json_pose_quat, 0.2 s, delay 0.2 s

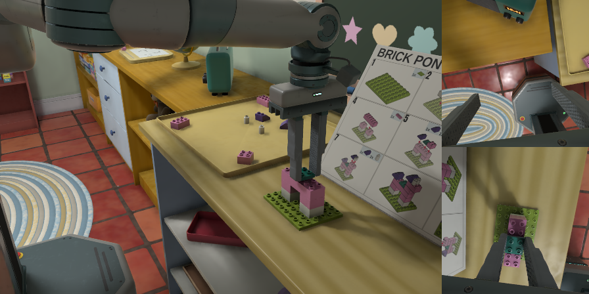R 539 -659 84, 0 0 -100, -100 1 0, 31. L 489 183 317, 0 0 -100, 0 -100 0, 128. Base. Camera 133 -1222 442, 36 84 -41, 91 -41 -5
{"right": {"position": [0.539, -0.659, 0.084], "rotation": [0.001, 0.704, -0.710, 0.000], "gripper": 0.031}, "left": {"position": [0.489, 0.183, 0.317], "rotation": [0.000, -1.000, 0.000, 0.001], "gripper": 0.128}, "base": [0.000, 0.000, 0.000]}

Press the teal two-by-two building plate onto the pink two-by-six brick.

{"right": {"position": [0.539, -0.657, 0.084], "gripper": 0.000}}
